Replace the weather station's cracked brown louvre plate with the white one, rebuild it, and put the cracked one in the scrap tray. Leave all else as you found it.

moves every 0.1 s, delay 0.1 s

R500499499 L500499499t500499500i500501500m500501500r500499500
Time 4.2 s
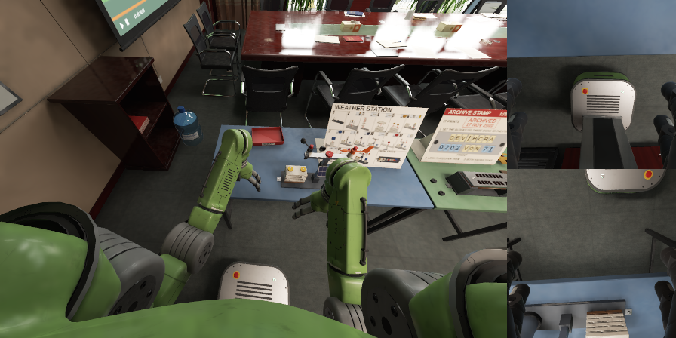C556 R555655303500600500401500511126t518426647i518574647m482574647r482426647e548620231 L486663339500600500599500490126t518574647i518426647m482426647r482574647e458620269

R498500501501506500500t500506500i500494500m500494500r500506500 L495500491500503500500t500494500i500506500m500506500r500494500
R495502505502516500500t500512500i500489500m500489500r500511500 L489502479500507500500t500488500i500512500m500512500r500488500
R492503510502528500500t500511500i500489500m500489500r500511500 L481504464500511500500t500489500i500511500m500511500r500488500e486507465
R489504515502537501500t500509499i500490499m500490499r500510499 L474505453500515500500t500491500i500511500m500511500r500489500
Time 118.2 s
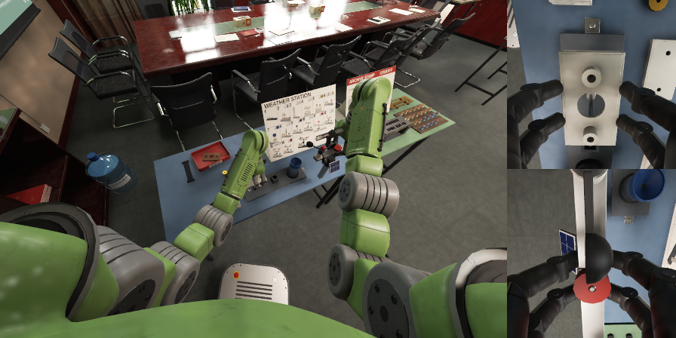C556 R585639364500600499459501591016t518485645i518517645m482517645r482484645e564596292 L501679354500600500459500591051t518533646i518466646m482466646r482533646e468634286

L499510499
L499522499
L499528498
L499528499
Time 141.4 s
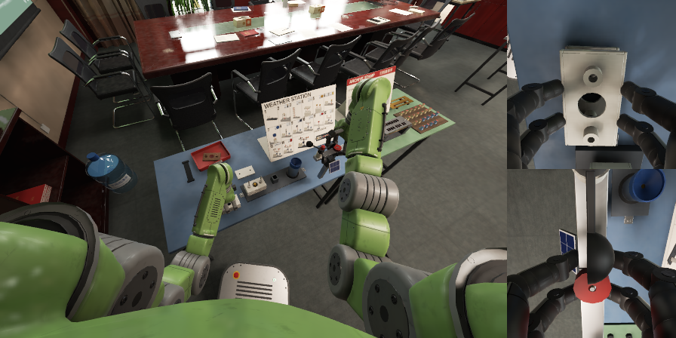C556 R585639364500600499459501591016t519485645i518517645m482517645r482484645e564596292 L469695331500600500459500591051t518534646i518467646m482467646r482534646e452648257

L510452507
L517452512
L525460518
L532471522
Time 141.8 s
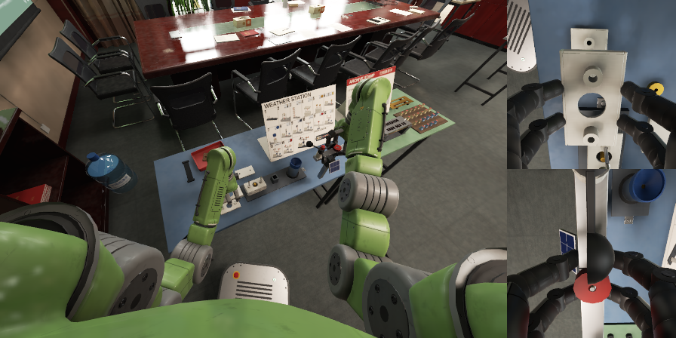C556 R585639364500600499459501591016t519485645i518517645m482517645r482484645e564596292 L473678334500600500459500591051t518534646i518467646m482467646r482534646e454641264

L539484527
L543492530
L542499530
L538503526
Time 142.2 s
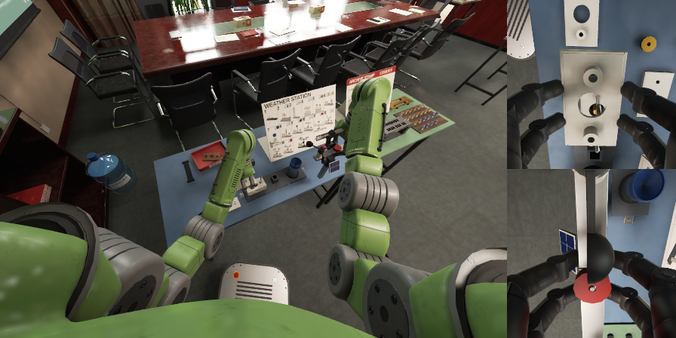C556 R585639364500600499459501591016t519485645i518517645m482517645r482484645e564596292 L491671347499600499459500591051t518534646i518467646m482467646r482534646e462635278

L526506517501499499500
L514506509
L504504502
L500501499
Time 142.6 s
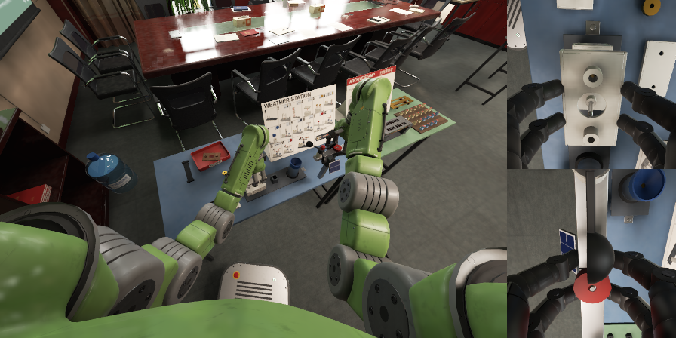C556 R584639364500600499459501591016t519485645i518517645m482517645r482484645e563596292 L500673354499600499458500591051t518534646i518467646m482467646r482534646e469634287

hold
hold
hold
L499502500
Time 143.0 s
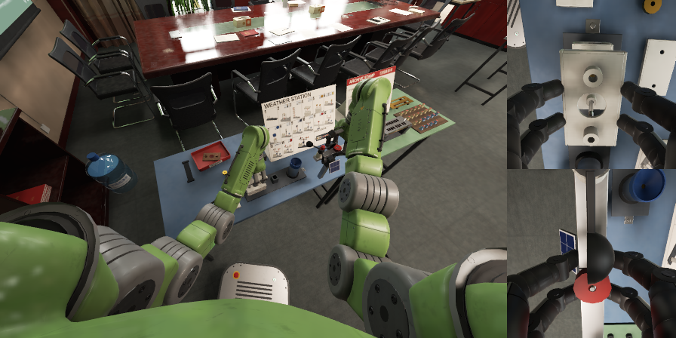C556 R585639364500600499459501591016t519485645i518517645m482517645r482484645e564596292 L501674354500600500458500591051t518534646i518467646m482467646r482534646e469635287

L499505499
L499508499
L499509499
L499509499
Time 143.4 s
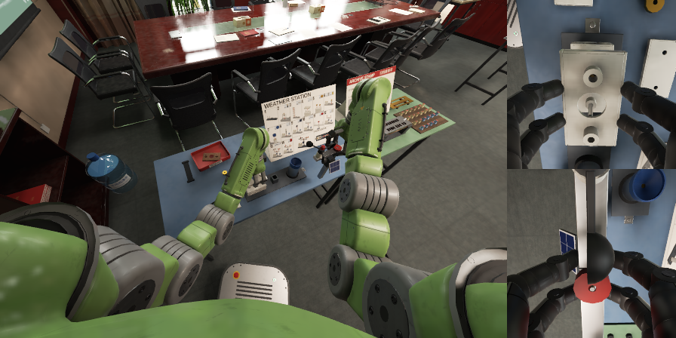C556 R585639364500600499459501591016t519485645i518517645m482517645r482484645e564596292 L501676354500600500458500591051t518534646i518467646m482467646r482534646e469636287

L499508498
L499505499
hold
hold
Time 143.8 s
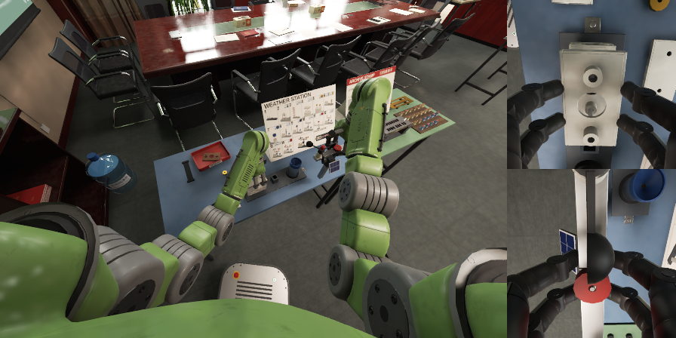C556 R585639364500600499459501591016t519485645i518517645m482517645r482484645e564596292 L501679354500600500458500591051t518534646i518467646m482467646r482534646e468637287

hold
L499507499
L499516499
Rt499538475 L499519499
L499518499
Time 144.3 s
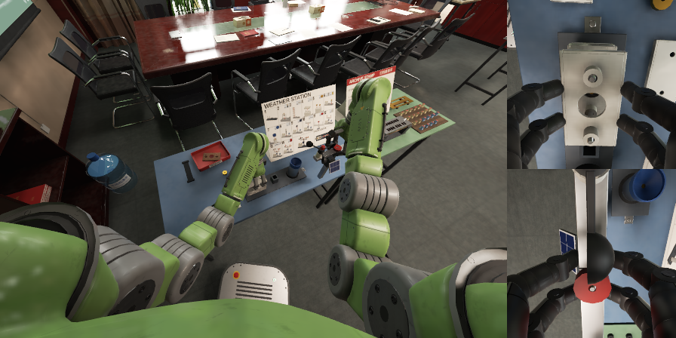C556 R585639364500600499459501591016t519485645i518517645m482517645r482484645e564596292 L501683354500600500458500591051t518534646i518466646m482467646r482534646e468638286

L498518499
L499510499t500489497i500517496m500518496r500483496
L499504499t500496499i500506499m500506499r500494499
Lt500501500i500499500m500499500r500501500
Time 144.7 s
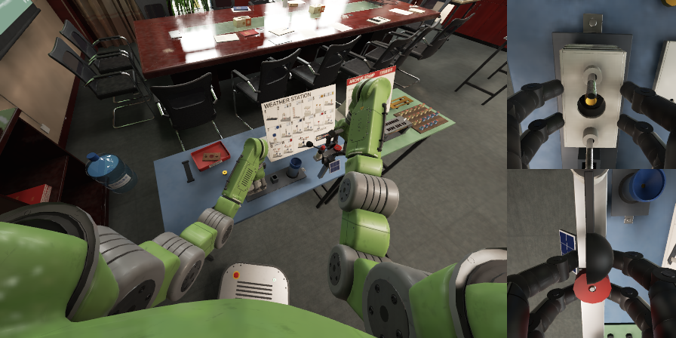C556 R585639364500600499459501591016t518485645i518517645m482517645r482484645e564596292 L501689354500600499458500591051t518534646i518466646m482466646r482534646e468640285

Lt500501500i500499500m500499500r500501500
Lt500502500i500499500m500499500r500502500
Lt500502500i500498500m500498500r500502500
Lt500504500i500496500m500496500r500504500
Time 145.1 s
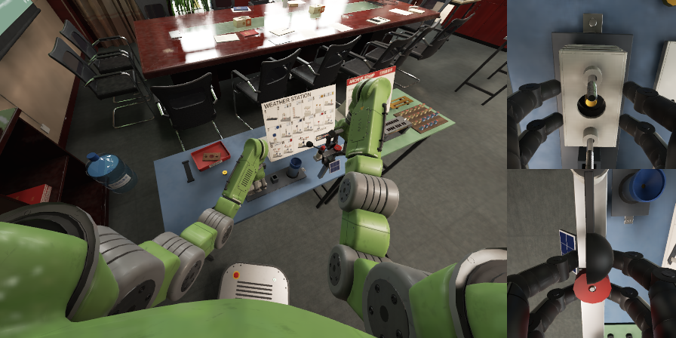C556 R585639364500600499459501591016t518485645i518517645m482517645r482484645e564596292 L501689354500600500458500591056t518536646i518464646m482464646r482536646e468640285

Lr500503500
hold
hold
hold
hold
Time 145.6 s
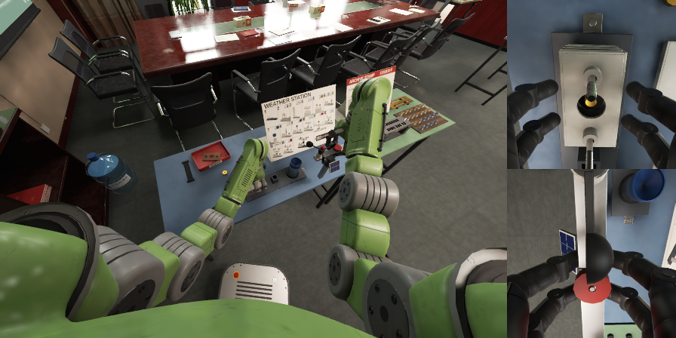C556 R585639364500600499459501591016t518485645i518517645m482517645r482484645e564596292 L501689354500600500458500591063t518540646i518461646m482461646r482539646e468640285

L499486498t500504501i500496501m500496501r500505501
L498472498
L498465498r500504500
L495467496i500498500m500498500
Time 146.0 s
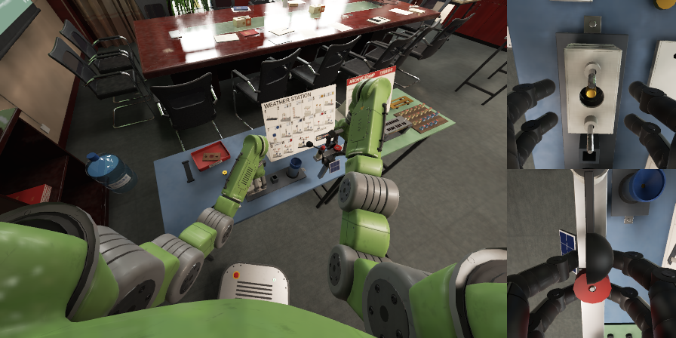C556 R585639364500600499459501591016t518485645i518517645m482517645r482484645e564596292 L501682354500600500458500591070t518543647i518457647m482457647r482543647e468639285

L487479490500500500500
L477494483
L465508475
L457516470500501500500
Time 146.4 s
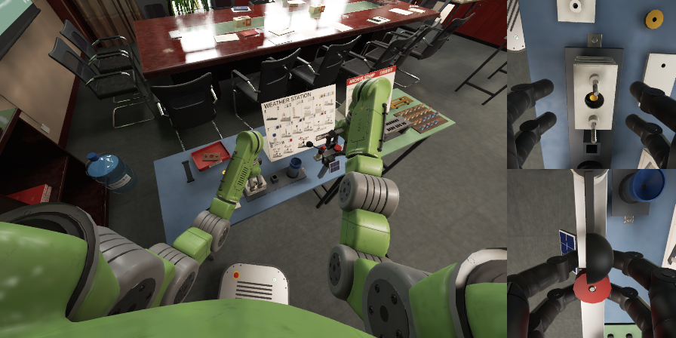C556 R584639364500600499459501591016t518485645i518517645m482517645r482484645e563596292 L496676350500600501458499591071t518543647i518456647m482456647r482544646e465638283

L454523467
L454527467
L460532471
L468534476
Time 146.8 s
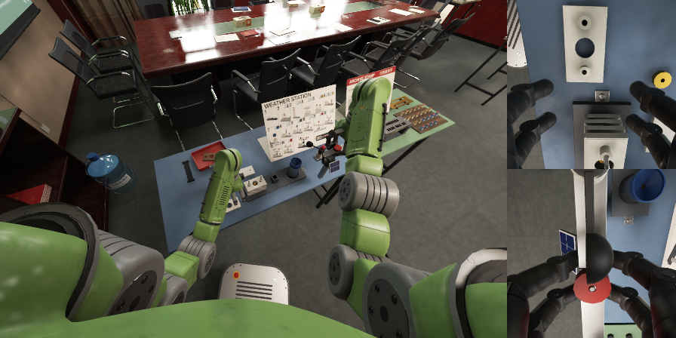C556 R585639364500600499459501591016t518485645i518517645m482517645r482484645e564596292 L476686337501600501459499591071t518543647i518456647m482456647r482544646e456645267

L480529485
L490521493
L497511497
hold
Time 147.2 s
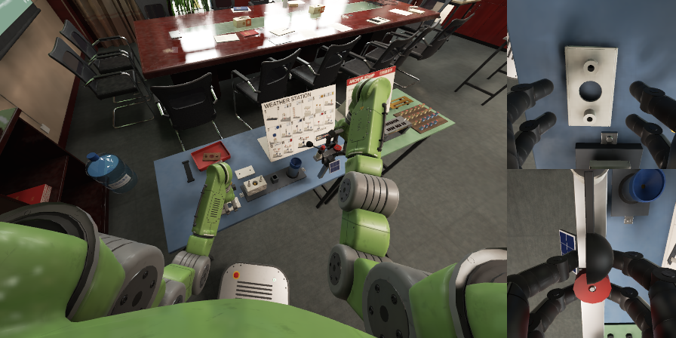C556 R585639364500600499459501591016t518485645i518517645m482517645r482484645e564596292 L468697331501600501459500591071t518543647i518456647m482456647r482544646e452649257

hold
hold
L500508499500501500500
L500516499499501500500
L500518499
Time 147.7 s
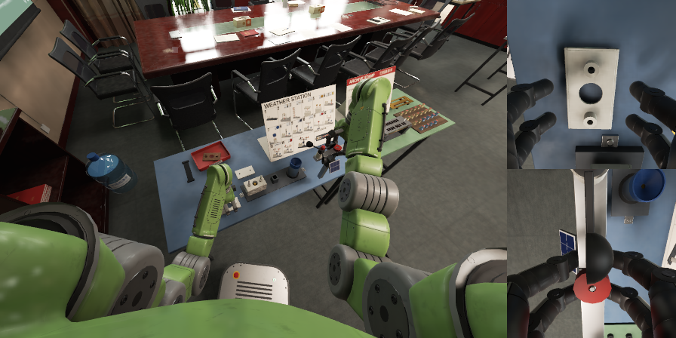C556 R585639364500600499459501591016t518485645i518517645m482517645r482484645e564596292 L468699331500600501460500591071t518543647i518456647m482456647r482544646e452649256

L500513500
L500507499
hold
hold
